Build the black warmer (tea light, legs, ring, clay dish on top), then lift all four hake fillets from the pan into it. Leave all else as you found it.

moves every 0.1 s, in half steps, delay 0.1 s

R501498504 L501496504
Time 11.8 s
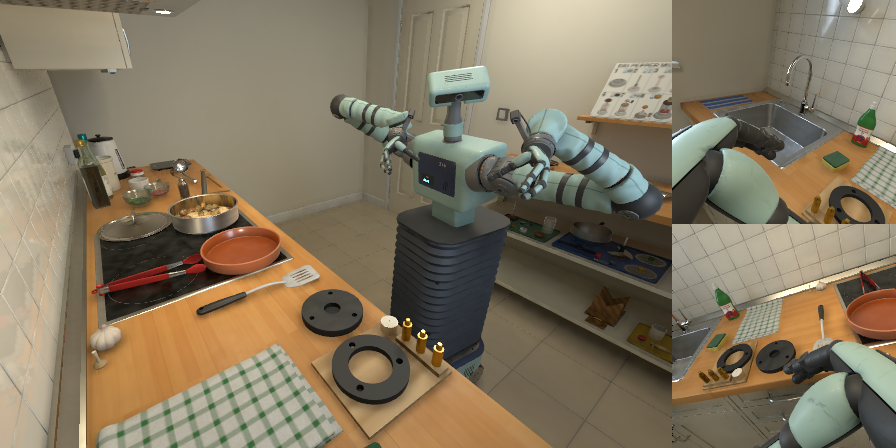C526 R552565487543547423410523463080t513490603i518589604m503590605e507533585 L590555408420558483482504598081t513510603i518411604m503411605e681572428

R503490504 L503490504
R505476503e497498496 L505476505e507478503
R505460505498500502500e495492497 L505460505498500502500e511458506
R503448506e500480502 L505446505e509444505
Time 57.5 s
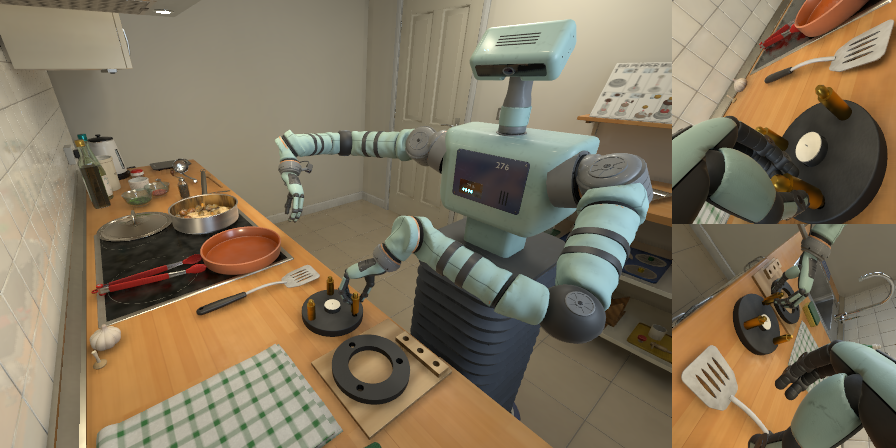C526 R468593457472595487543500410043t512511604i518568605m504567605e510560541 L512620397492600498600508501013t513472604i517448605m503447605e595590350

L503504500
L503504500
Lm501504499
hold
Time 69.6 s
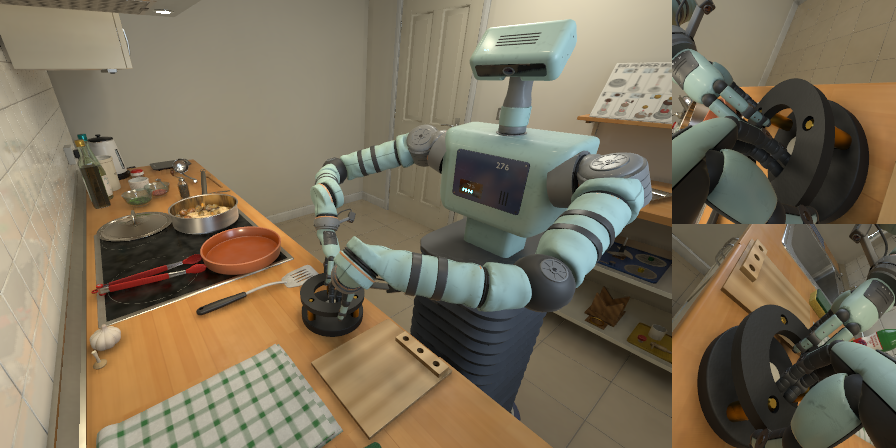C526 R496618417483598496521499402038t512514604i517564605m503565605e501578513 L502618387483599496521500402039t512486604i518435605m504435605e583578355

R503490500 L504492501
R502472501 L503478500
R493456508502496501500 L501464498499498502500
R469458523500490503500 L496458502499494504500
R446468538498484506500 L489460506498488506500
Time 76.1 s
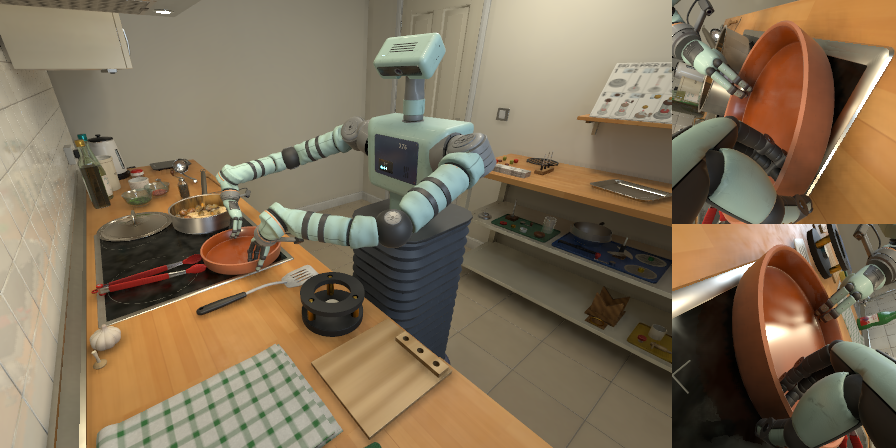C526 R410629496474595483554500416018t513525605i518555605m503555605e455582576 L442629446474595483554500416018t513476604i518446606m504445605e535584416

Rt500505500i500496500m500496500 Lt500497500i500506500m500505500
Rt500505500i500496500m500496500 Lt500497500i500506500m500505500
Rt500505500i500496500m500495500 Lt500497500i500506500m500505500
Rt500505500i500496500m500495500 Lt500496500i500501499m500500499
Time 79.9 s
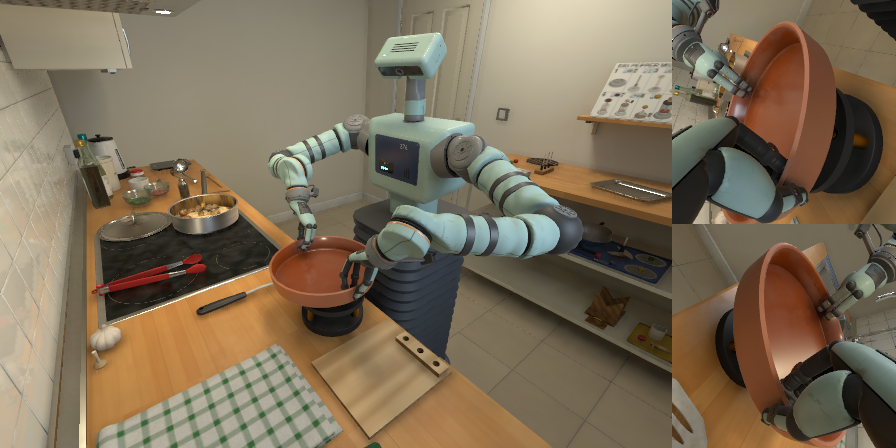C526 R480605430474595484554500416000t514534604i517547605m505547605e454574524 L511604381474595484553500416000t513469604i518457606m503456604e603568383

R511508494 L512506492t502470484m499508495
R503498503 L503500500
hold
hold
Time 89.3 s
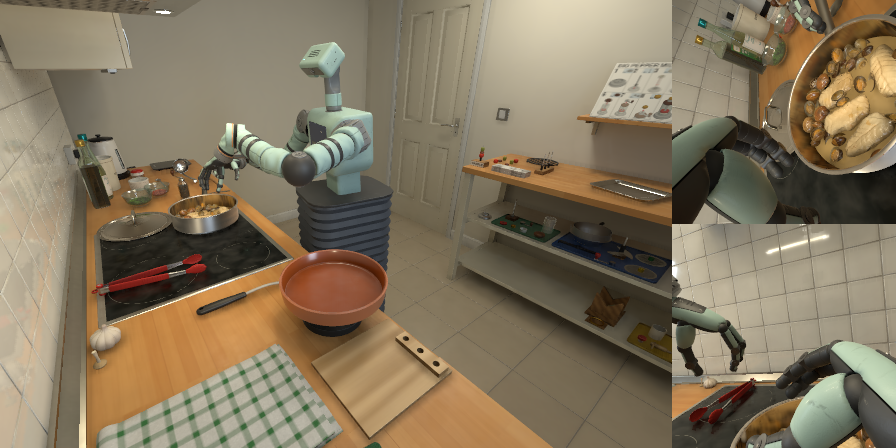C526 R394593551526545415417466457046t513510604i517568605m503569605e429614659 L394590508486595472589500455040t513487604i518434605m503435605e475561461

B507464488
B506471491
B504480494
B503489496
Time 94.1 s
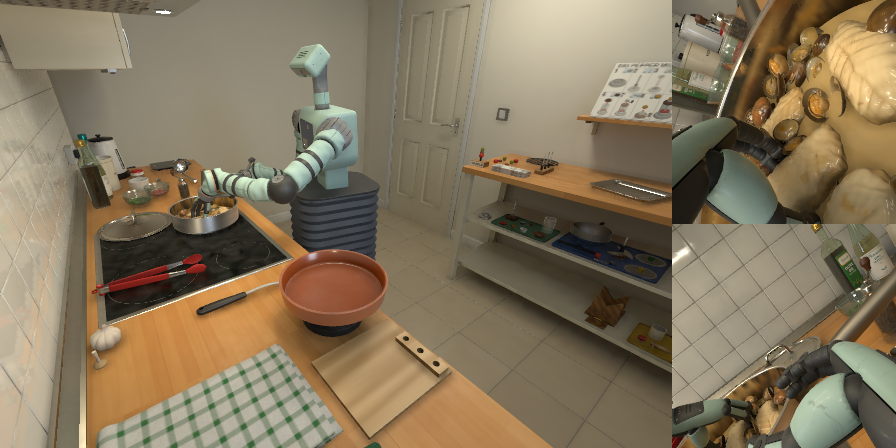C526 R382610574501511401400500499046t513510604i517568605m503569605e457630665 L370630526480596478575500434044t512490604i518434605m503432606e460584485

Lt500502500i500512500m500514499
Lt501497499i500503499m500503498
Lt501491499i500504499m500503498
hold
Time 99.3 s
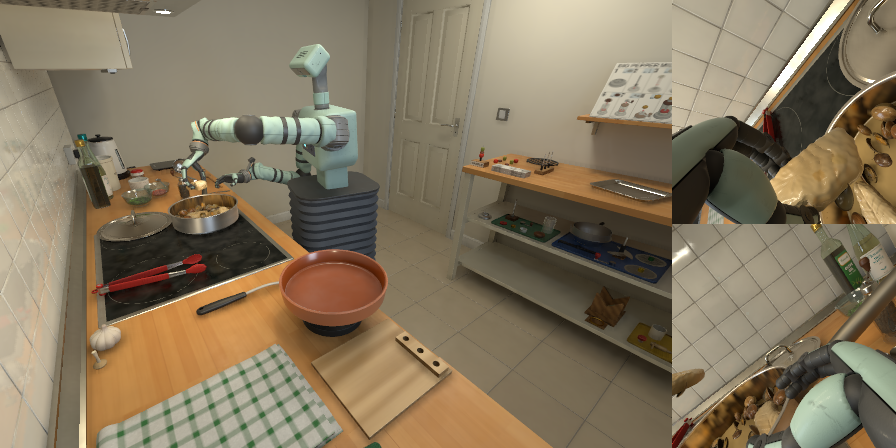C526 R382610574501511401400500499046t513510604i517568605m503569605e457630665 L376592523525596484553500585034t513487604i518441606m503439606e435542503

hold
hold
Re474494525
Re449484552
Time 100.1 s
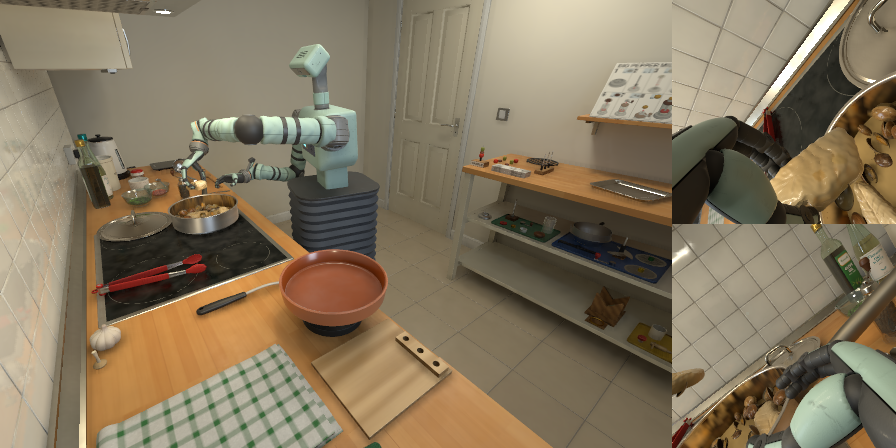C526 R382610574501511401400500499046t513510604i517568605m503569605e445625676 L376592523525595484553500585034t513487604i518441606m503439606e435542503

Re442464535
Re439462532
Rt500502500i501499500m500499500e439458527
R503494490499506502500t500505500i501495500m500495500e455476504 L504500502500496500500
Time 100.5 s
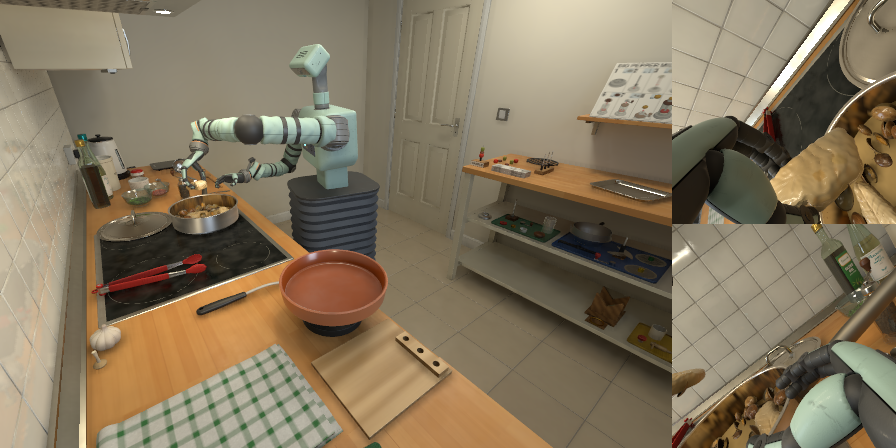C526 R382610574501511401400500499046t513510604i517568605m503569605e433618684 L376592523525595484553500585034t513487604i518441606m503439606e435542503

R503488472500516504500i500495500e485508468 L504502505500490500500
R504486457503524508500t500505500i500497500m500499500 L507506508500484500500
R506484445503530511500t500499500m500500501 L509508509500480500500
R506482440503534511500t500504500i500497500m500498500e539550392 L511512510500476500500e488482528
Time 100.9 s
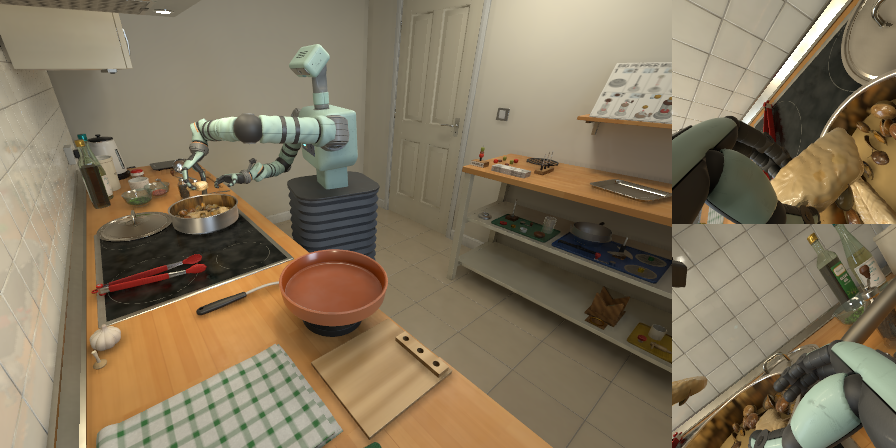C526 R382609570493511401400497507038t513514604i518564605m503565605e429618678 L376594524526595485548500588034t513487604i518441606m503439606e434541505

R507482438502536510500t500499500i500499500m500499500e542538387 L510512512502474501500e488476532
R506482440502536510500t500501500m500499500e543526385 L508510511501476503500e490478533
R506482440502534510500t500499500i500501500e539514388 L508510511499476502500e489486530
R507484447503530508500e529504403 L508508511500480500500e491496527
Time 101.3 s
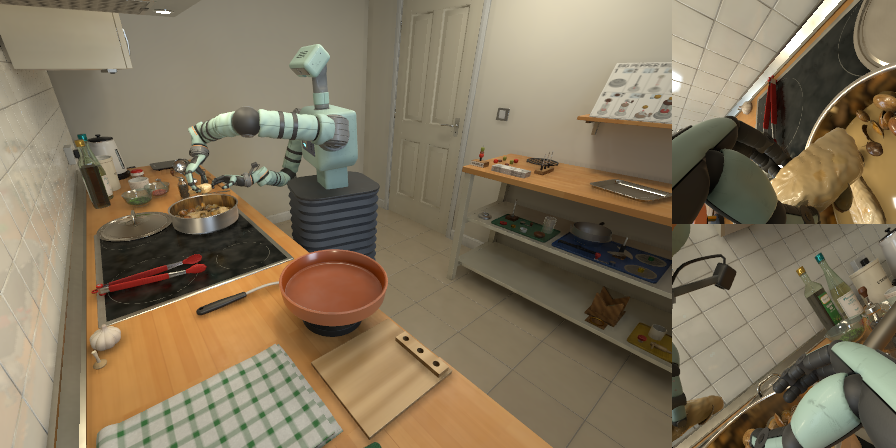C526 R382605555463511408407488535035t513515604i518563605m503564605e439627654 L377597526528596491529500596034t513487604i518441606m503439606e432536511

R504486457504524506500 L504504509500484500500e494496521
R496492464502516505500 L504502506500490500500e494498517
R486498466e472486463
R479502467e460484473
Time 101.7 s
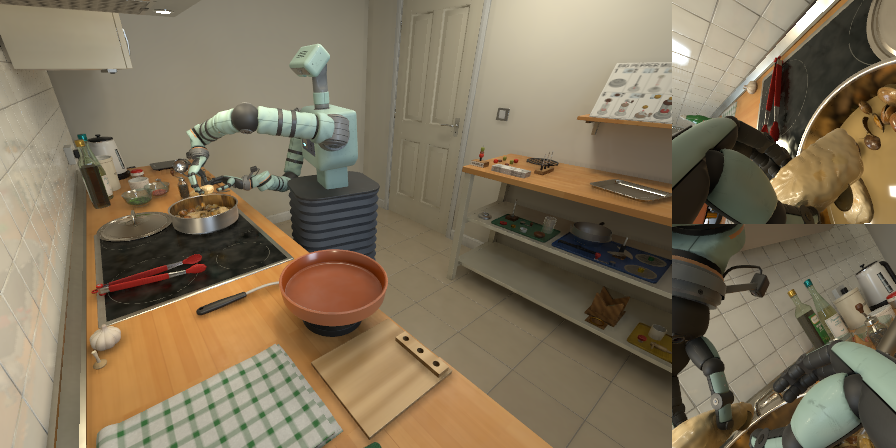C526 R381603545447510416416482551036t513515604i518563605m503564605e443626637 L378599528529596495517500598034t513487604i518441606m503439606e430534516

R479502467e464482475
R483500471e468482479
R489500478e472486484
R493498487e478488491
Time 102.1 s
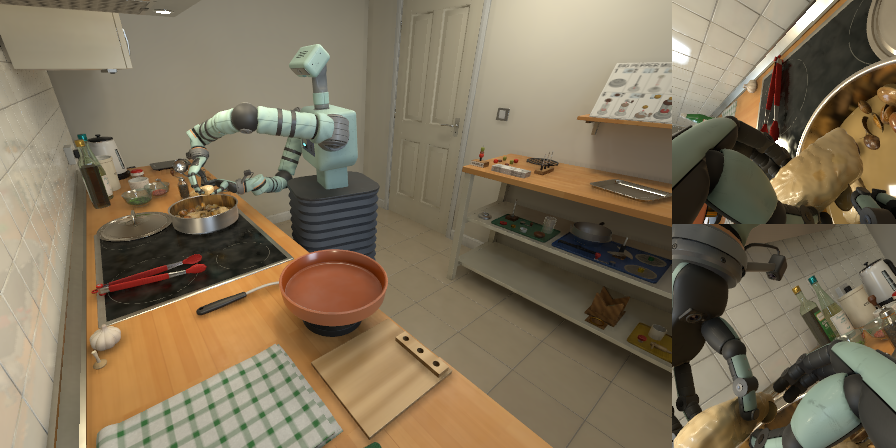C526 R376604538446510416416482552036t513515604i518563605m503564605e435623631 L378599528529596495517500599034t513487604i518441606m503439606e430535516

R496498494e481490497
Re487494498
hold
hold
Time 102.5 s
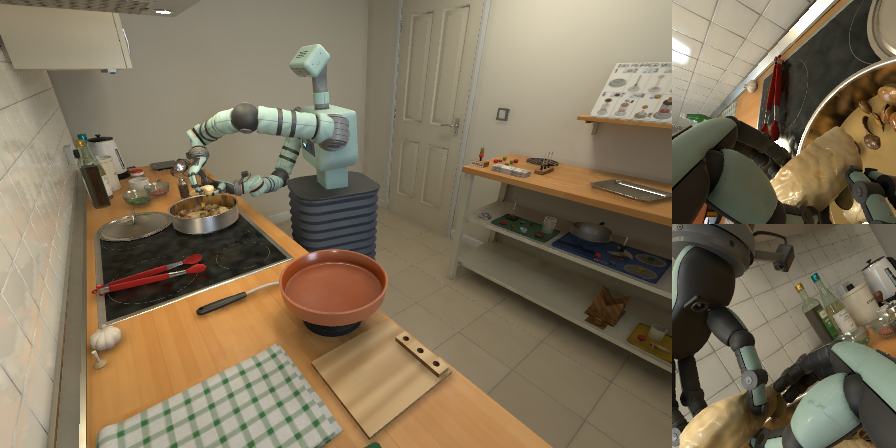C526 R375605536446510416416482552036t513515604i518563605m503564605e432621630 L378599528529596495517500599034t513487604i518441606m503439606e430534516

Rt500501500i500499500m500498500
R502496501t500505500i500495500m500495500
Rm500495500
Rt500505500i500495500m500495500
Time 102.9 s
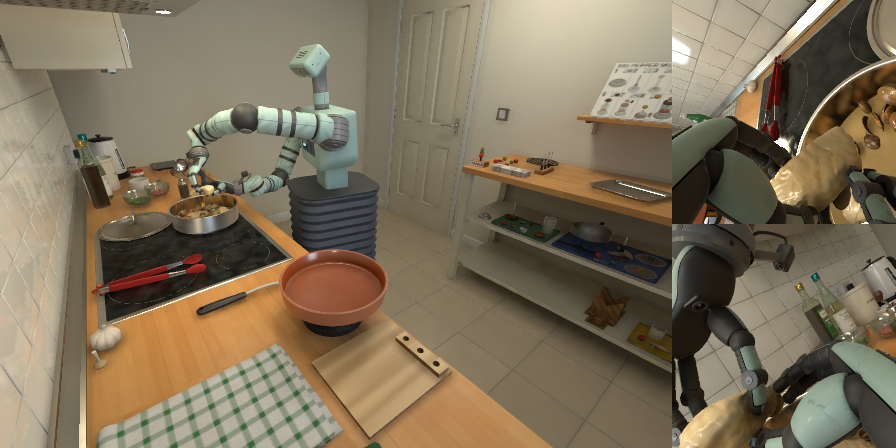C526 R375604536446510416416482552033t513516604i518562605m504562605e432621630 L378599528529596495517500599034t513487604i518441606m503439606e430534516

Rt500505500i500495500m500495500
Ri500495500m500495500
Rt500505500i500494500m500494500
Rt501505500i500496500m500494500
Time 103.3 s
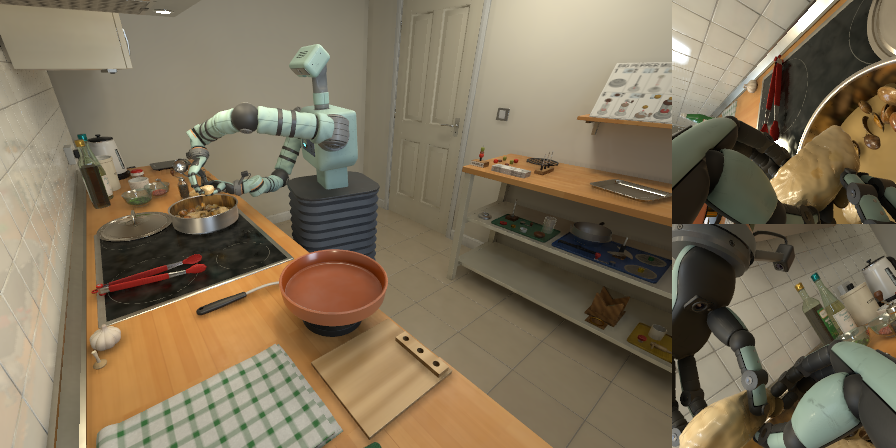C526 R375604536446510416416482552024t512520605i518558606m504556606e432621630 L378599528529596495517500599034t513486604i518441606m503439606e430534516

Rt501505500i500500499m500494500
Rt501506500m500494500
Rt501506500m500494500
Rt501507499m500494499
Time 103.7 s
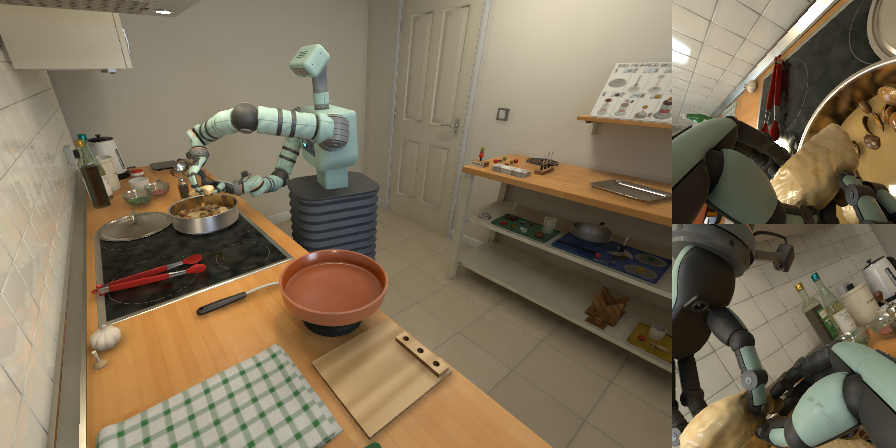C526 R375604536446510416416482552015t512524605i518557605m504548606e432621630 L378599528529596495517500599034t513486604i518441606m503439606e430534516

Rt501507499i500501500m500494499
Rt501507500m500494500
hold
Rt501506500i500501500m500497500
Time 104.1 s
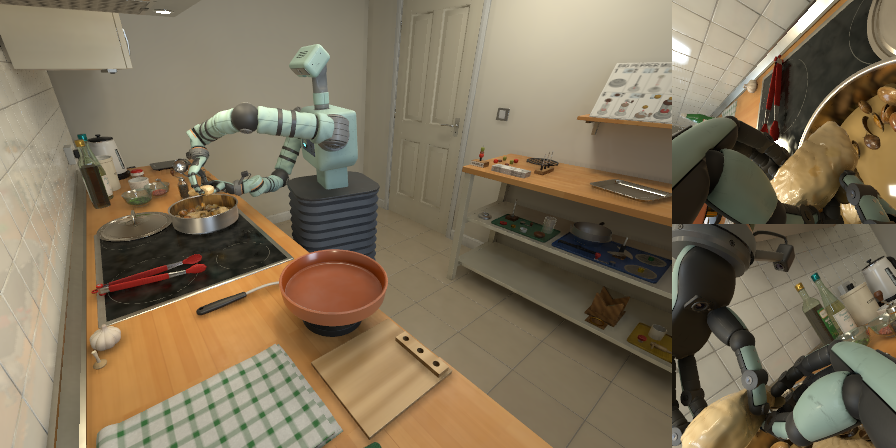C526 R375604536446510416416482552006t512530605i518558605m504541605e432621630 L378599528529596495517500599033t513486604i518441606m503439606e430534516

Rt500508499
Rt500508499
Ri500499500m500498499
Rt501508497i500496499m500496498
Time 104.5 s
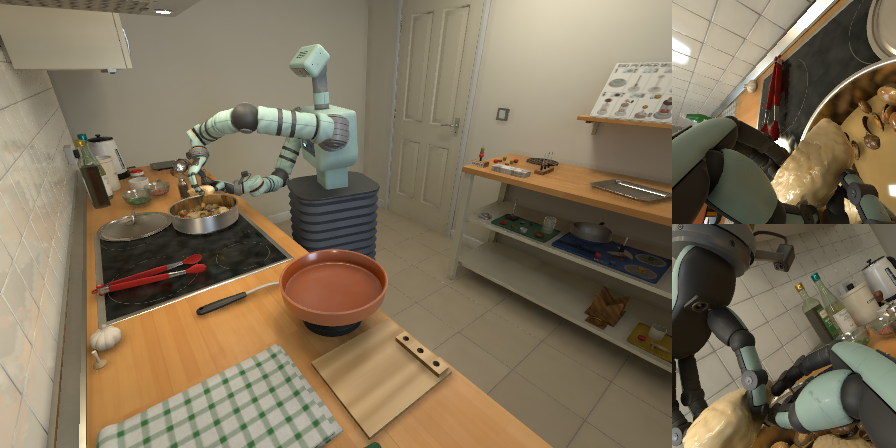C526 R375604536446510416416482552001t512535605i518559605m503540606e432621630 L378599528529596495517500599033t513486604i518441606m503440606e430534516

Rt501508497i500495499
R510500512502500496500t501507498
R521504524505500494500
R520514523511502488500
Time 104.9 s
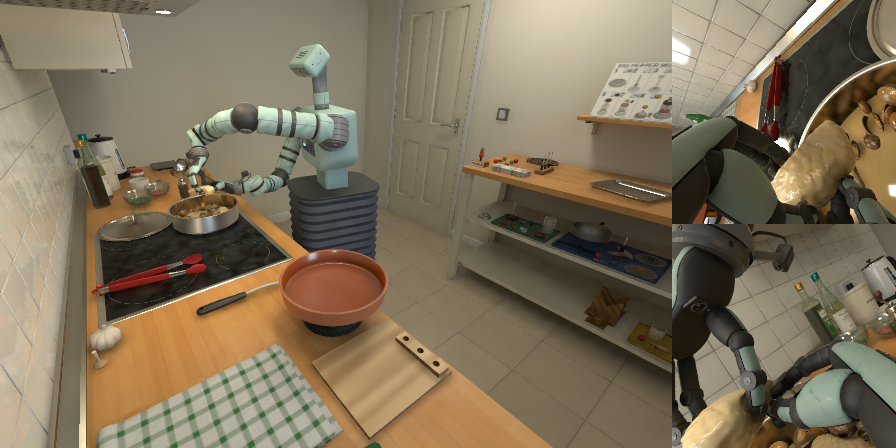C526 R375605536446510416416483552000t514541604i518555604m503538605e432621631 L378599528529596495517500599033t513486604i518441606m503440606e430534516

R510524512517504480500t499502499e511502497
R504530502521504472500e498494486 L502486501
R501532498523504472500e491492482 L503474499
R501532498523504472500t499499499m500503499e490490479 L503466499e504470509
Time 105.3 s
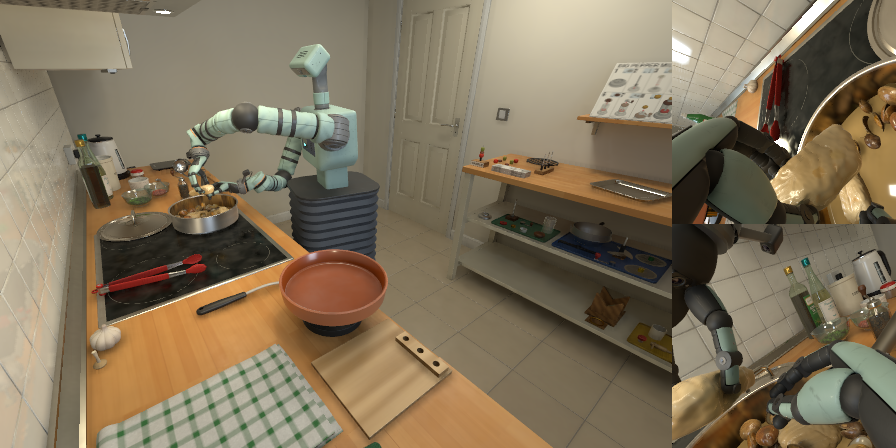C526 R378611539448528420415489552000t514543603i518554604m503537605e435623631 L378598528529596495517500598033t513486604i518441606m503440605e431534516

R500530500523504473500e491490478 L504466502e504468513
R502526501519504476500t499498500m500503500e490488479 L503474504
R502522501517504480500i500500501e487488482 L503486504
R502512501511502488500e488490487 L502494501
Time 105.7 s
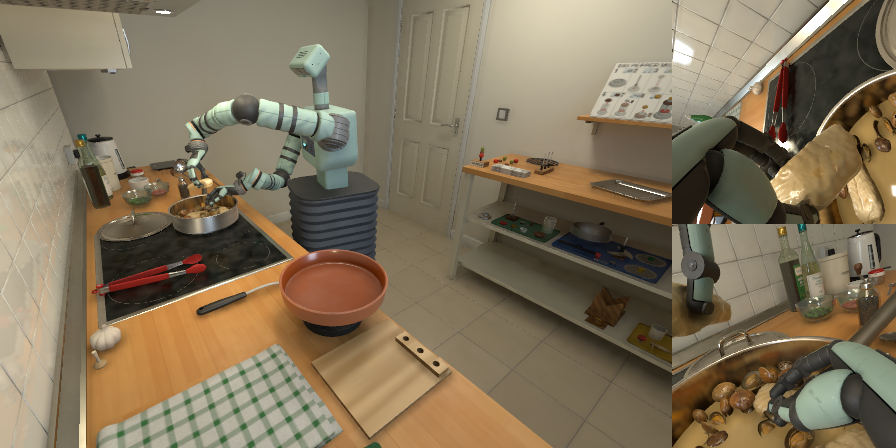C526 R378619539453551428415498553000t514543602i518554604m503539604e433621627 L379593528529596495517500599033t513486604i518441606m503440605e432528517

hold
R502496501501500498500
R502496501
hold
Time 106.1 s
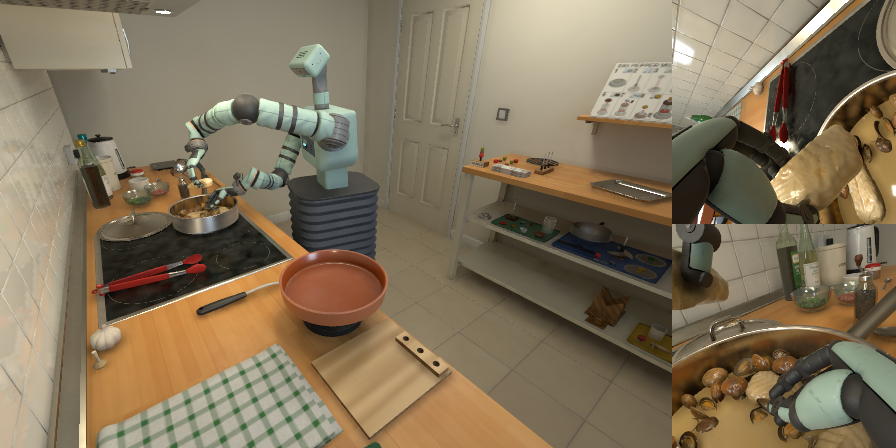C526 R378621539456557431416500554000t514543602i518554605m503539604e432620626 L378592528529596495517500599033t513486604i518441606m503440605e432528517

hold
Rt499497501m500502501 L515494479
Rt499488502i500505500m499511502 L531494453
Rt499476503i500511500m499519502 L545492429500502500500
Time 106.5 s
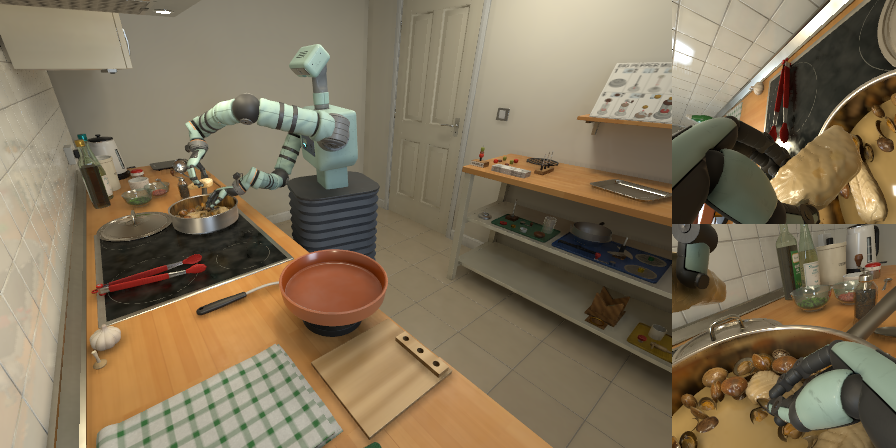C526 R378621539456557431416500554000t514543602i518554605m503539604e432620626 L380592526529596495517500598033t513486604i518441606m503440605e433527515

Rt499471502i500513500m500525502 L553490413
Rt500478500i500510500m501516500 L556490407e555494418
Rt500487499m501512499 L557492410500502500500e562502417
L557492410e566504424
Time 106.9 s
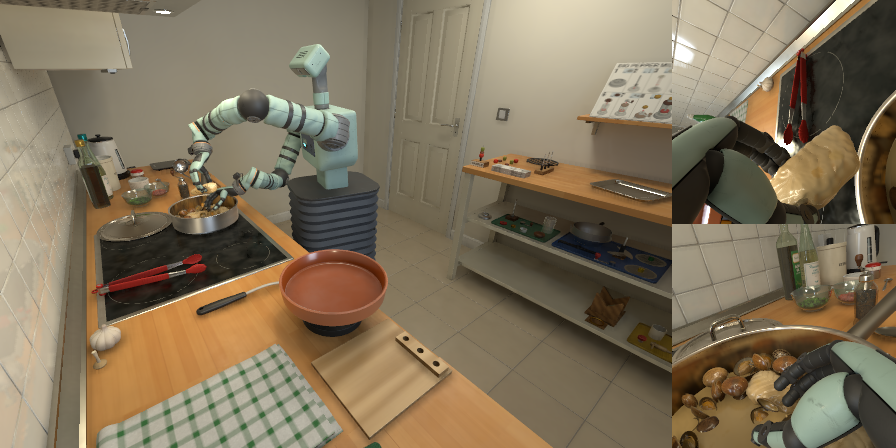C526 R378621539456557431416500554036t513516605i518567605m503563606e432620626 L390591508528596495518500598033t513486604i518441606m503440605e443524498

L559490411
L561492412499502497500
R502496505499498502500 L561492415
R502486519494492504500 L563492415
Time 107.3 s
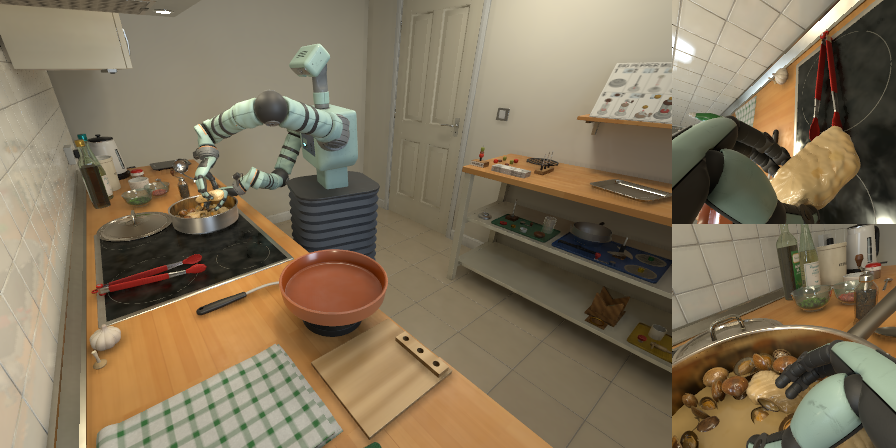C526 R378621539456557431416500554046t513510604i518569605m503568605e432619626 L403590488528596494520500598033t513486604i518441606m503440605e459524482

R502474537487486504500 L563492415500502500500
R504466554480480503500 L565492416
R506462564477474506500 L568494420498502499500
R505466565476472508500e481506607 L569494421
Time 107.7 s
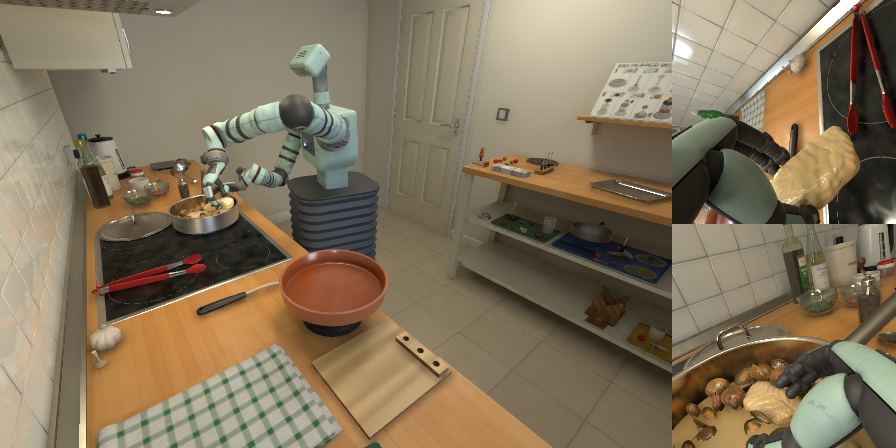C526 R379616545462550422411502545046t513510604i518569605m503569605e430622637 L417589468528596494521499598033t513486604i518441606m503440605e478526472

R506472564476472508500e487500610 L569494421498502499500
R506480564474472507500 L572496420
R504488563474472507500 L574496421500502500500
R504496563476472508500e508478607 L575496424
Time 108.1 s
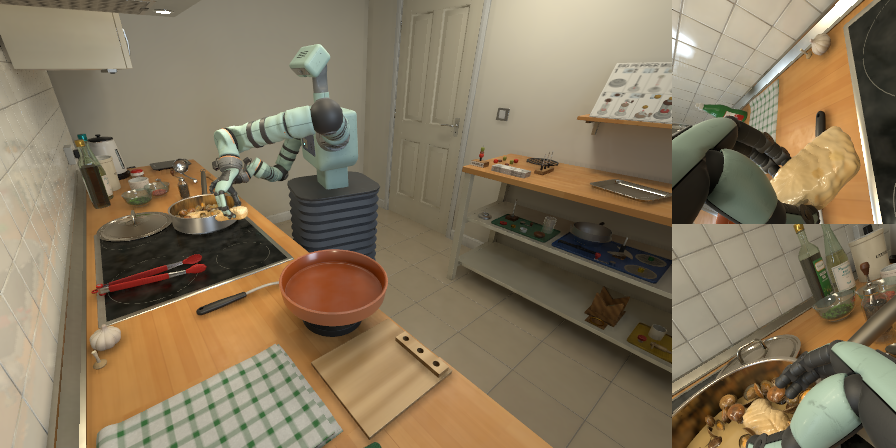C526 R380610559478532408403504524046t513510604i518569605m503569605e426622661 L432589450529596493523500597033t513486604i518441606m503440605e498528468

R505500561476472508500e522480594 L577496427498502499500
R504502554477476506500 L579496428
R504502540482480504500 L578498430499502502500
R502500523489488503500 L579498428
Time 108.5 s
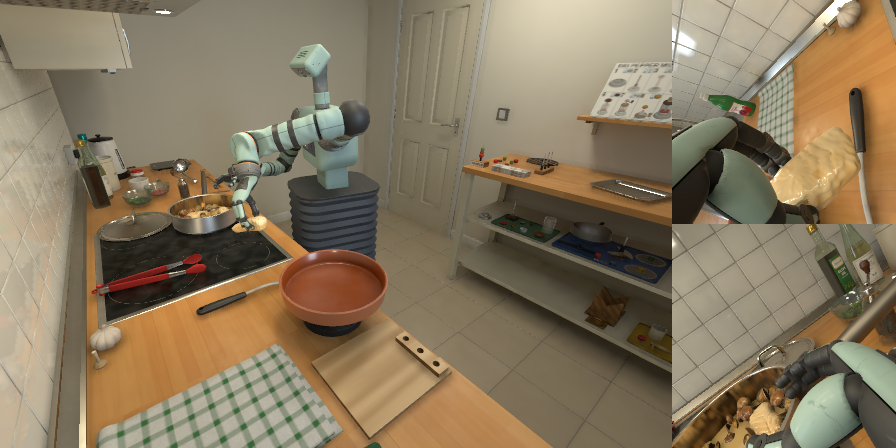C526 R382610571496515401400501504046t513510604i518569605m503569605e429617682 L449589433529595493524500597033t513486604i518441606m503440605e515529469

L581498429498502499500
L584500433498502499500
R502498501 L585500435500502500500
L586498436500502500500
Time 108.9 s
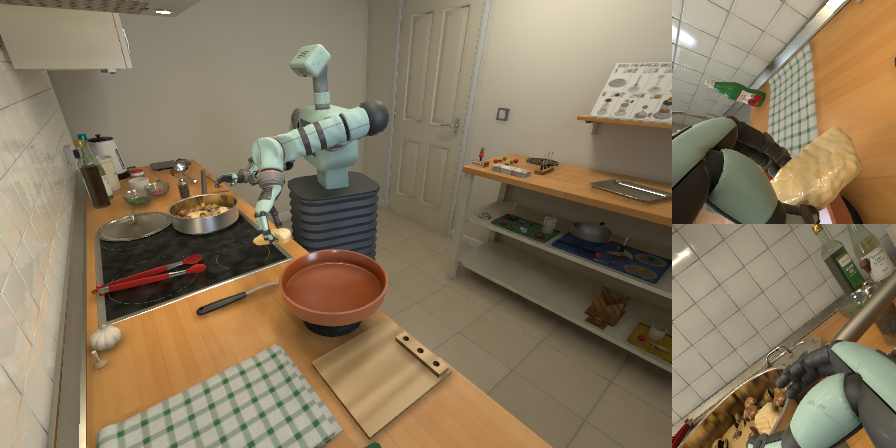C526 R382610574501510401400499499046t513510604i518569605m503569605e431616685 L467590417528596492526500597033t513486604i518441606m503440605e527529473

L585498438498502499500
L586500441498502499500
L589502440500502500500
L588502442499502502500e517508506
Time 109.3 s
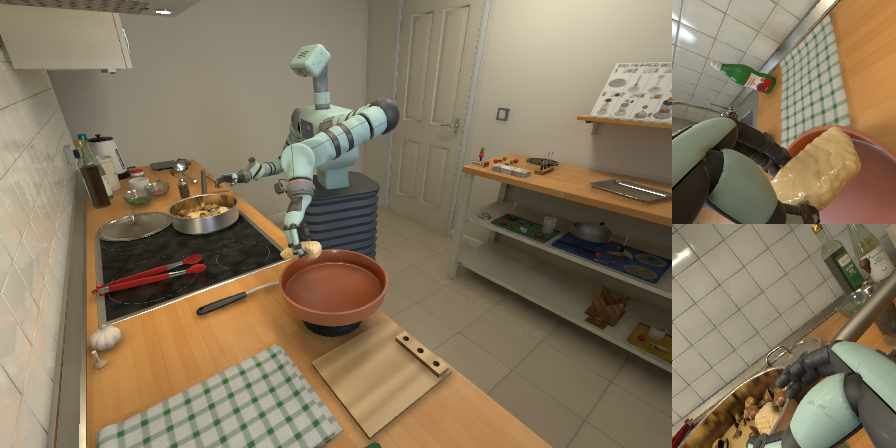C526 R382610574501510401400500499046t513510604i518569605m503569605e431616685 L485591403529595492527500596033t513486604i518441606m503440605e534529476

L586500445497502501500
L569498457498502499500
L552498468498502499500
L528498485
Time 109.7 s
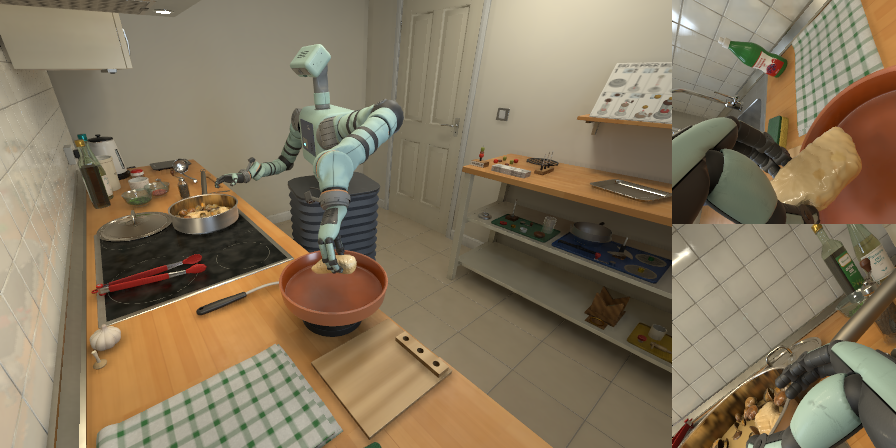C526 R382610574501510401400500499046t513510604i518569605m503569605e431616685 L503592390528596492529500596033t513486604i518441606m503440605e536530477

L510496498
hold
hold
hold
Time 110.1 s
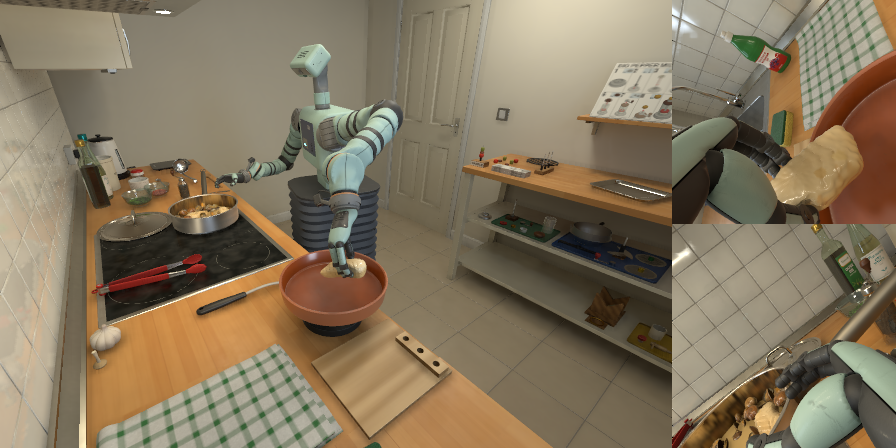C526 R382610574501510401400500499046t513510604i518569605m503569605e431616685 L507592388528596491529500596033t513486604i518441606m503440605e536530477

hold
L498494504
hold
R500498504
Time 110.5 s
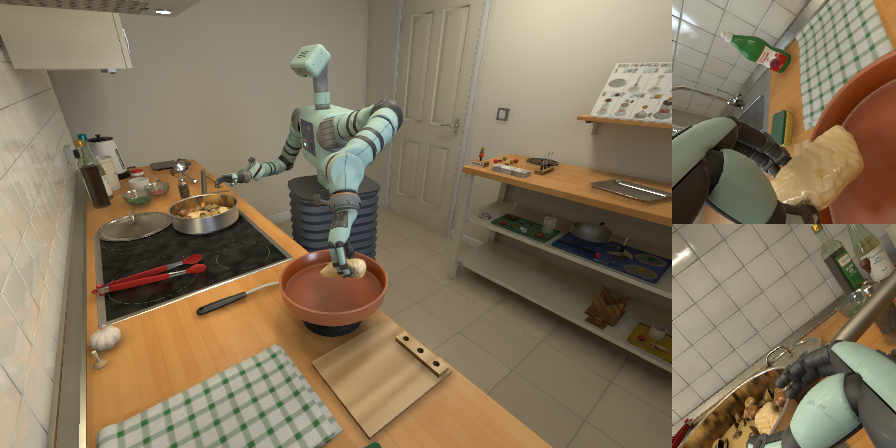C526 R382610574501510401400500499046t513510604i518569605m503569605e431616685 L507592388528595491529500596033t513486604i518441606m503440605e536530477

L500496504
hold
hold
hold
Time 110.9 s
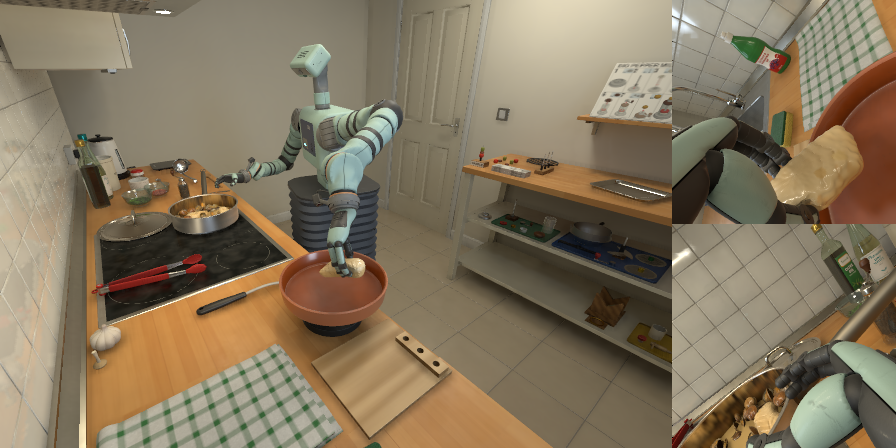C526 R382610574501510401400500499046t513510604i518569605m503569605e431616686 L506592388528595491529500596033t513486604i518441606m503440605e536530477

L501516503
L502540501
L502550501
L502552501
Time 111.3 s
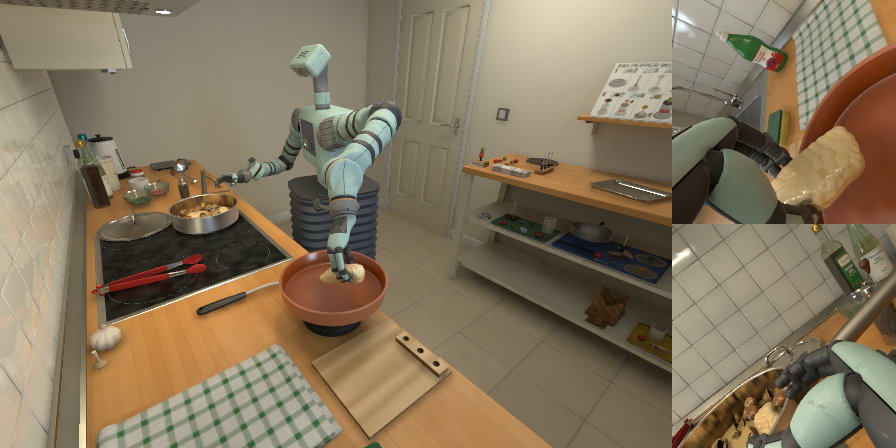C526 R382610574501510401400500499046t513510604i518569605m503569605e431616686 L507597388528595491529500596033t513486604i518441606m503440605e534530476

L502546501
L501536503
L503528504
L503520504
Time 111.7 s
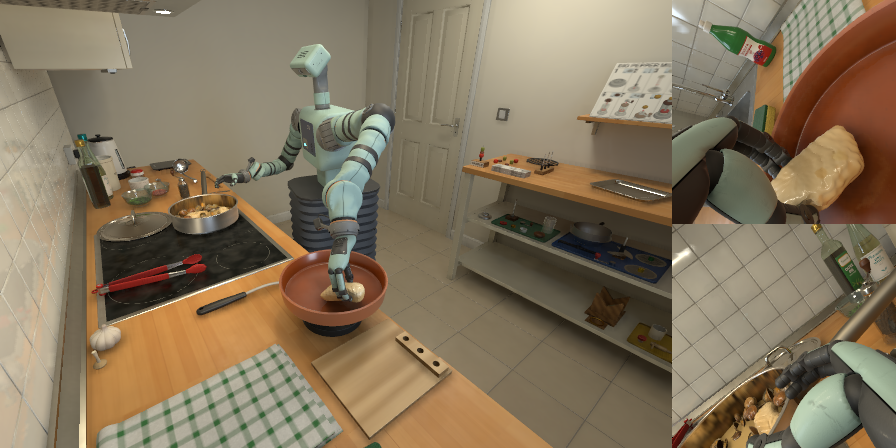C526 R382610574501510401400500499046t513510604i518569605m503569605e431616686 L507607387528595491529500596033t513486604i518441606m503440605e529532473

L503510504
L500500504
hold
hold
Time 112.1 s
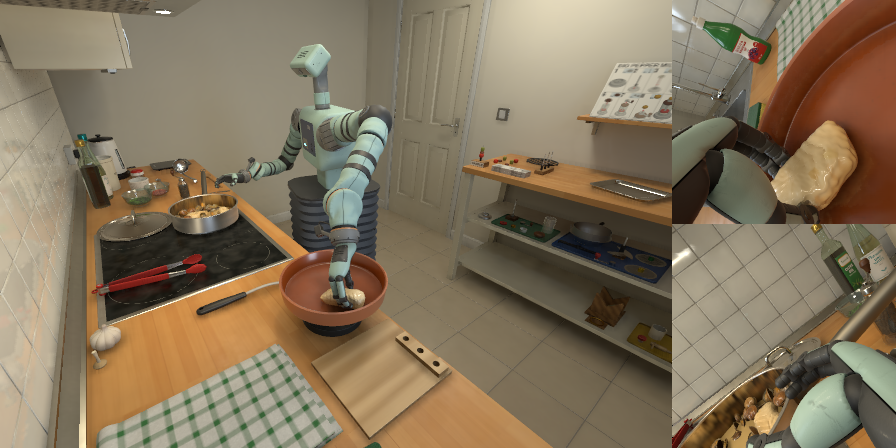C526 R382610574501510401400500499046t513510604i518569605m503569605e431616686 L507611388528595491529500596033t513486604i518441606m503440606e528532472

L501496503
Lt500495500i500502499m500501500
Lt499499500i500496500m500496500
Lt499502500i500492500m500494500
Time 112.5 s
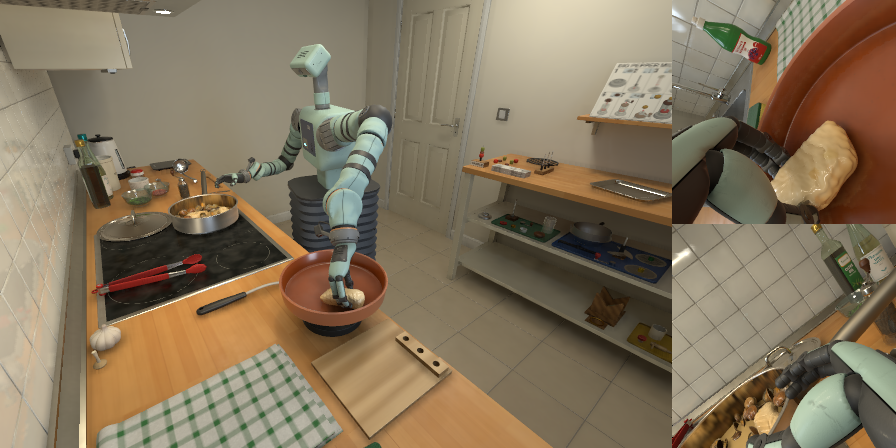C526 R382610574501510401400500499046t513510604i518569605m503569605e431616686 L507611388528595491529500596033t513486605i518441606m503440606e528532472

Lt499502500i499493500m500494500
Li499495499m500496499
Lt500501500i500498499m500499499
hold
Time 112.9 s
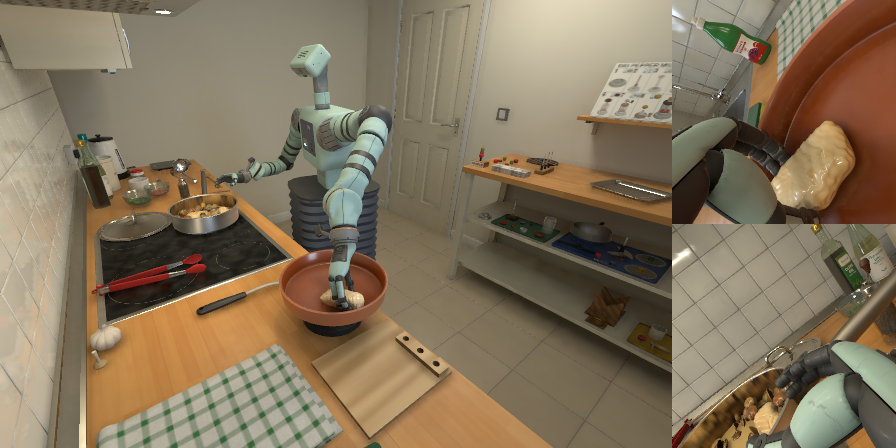C526 R382610574501510401400500499046t513510604i518569605m503569605e431616686 L507611388528595491529500596043t513488605i517433606m503433606e528532472

L501492503
L501468503
L498440504
L489418512500506500500
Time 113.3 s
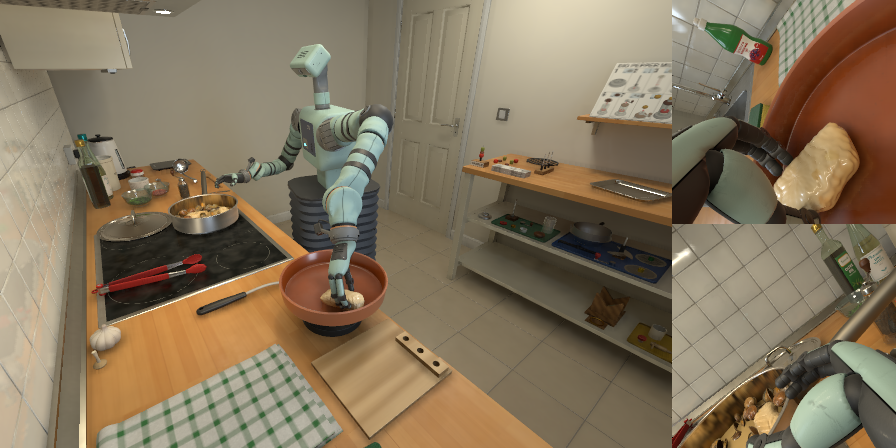C526 R382610574501510401400500499046t513510604i518569605m503569605e431616686 L507609388528595491529500596044t513489605i518432605m503432605e529532473

L475410523500512500500
L447434543500522500500e535498520
L424466558500532500500
L414484564500538500500
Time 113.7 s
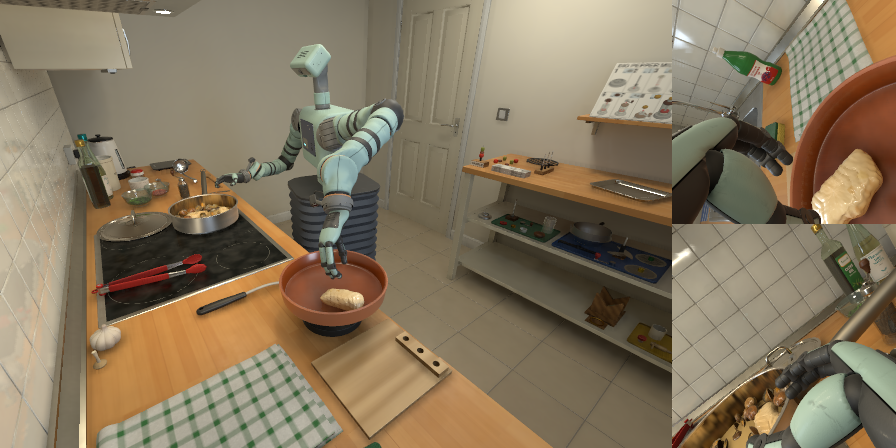C526 R382610574501510401400500499046t513510604i518569605m503569605e431616686 L500593392527595488538500592044t513489605i518432605m503433605e537530478

L410492566502540501500
L409496568502538501500
L409496568502538501500
L411494569502540501500
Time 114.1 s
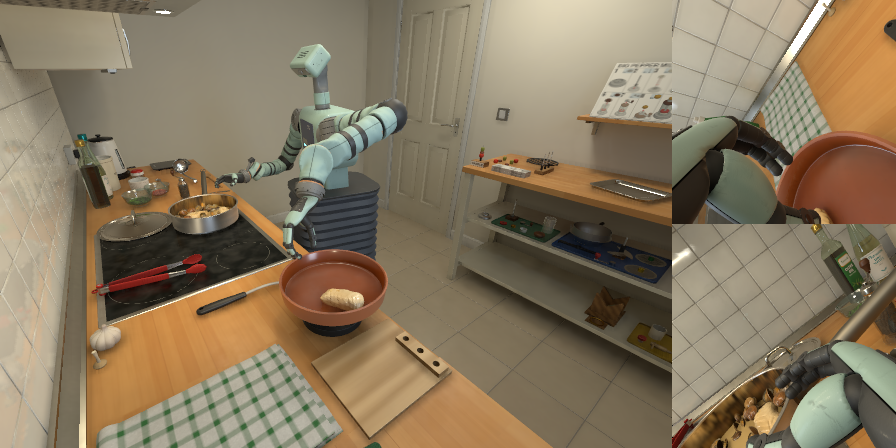C526 R382610574501510401400500499046t513510604i518569605m503569605e431616685 L481591406523595481563500578044t513489605i518432605m503433605e539529479

L412496572502540501500
L414496573502538501500
L416496576502538501500
L422498579502538501500
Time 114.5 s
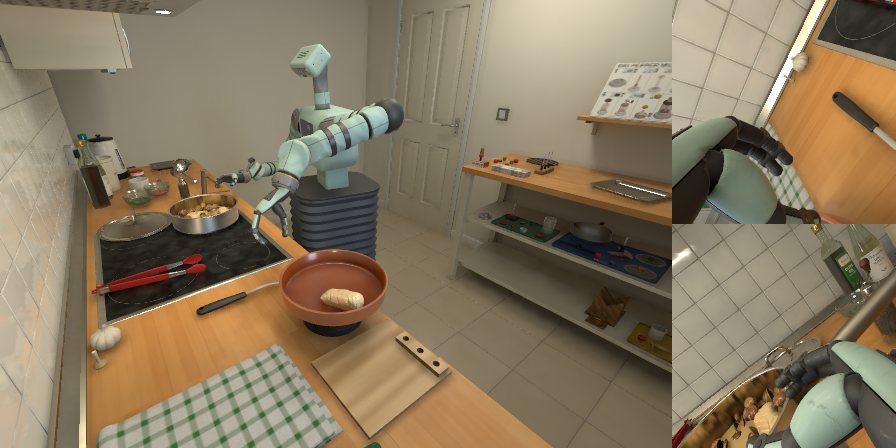C526 R382610574501510401400500499046t513510604i518569605m503569605e431616685 L461590420517595475583500556044t513489605i518432605m503433605e536529477

L422498582499538502500
L426498584499538502500
L430498585502538501500
L430498588502536501500
